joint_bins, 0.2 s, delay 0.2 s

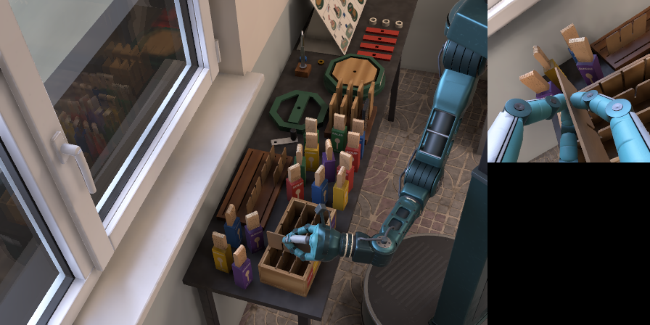R joints -106 28 68 -96 -64 -122, 155 559 169, 83 33 -45, -15 -64 -76, 1, tips 0 -9 150, 10 6 152, -5 3 151. Torso joints 656. Base. Camera -586 1179 1527, 56 -39 -73, -64 -76 -9

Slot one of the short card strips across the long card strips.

128 129 121 123 125 140 0 128 128 128 128 128 128 128 128 128 128 128 128 128
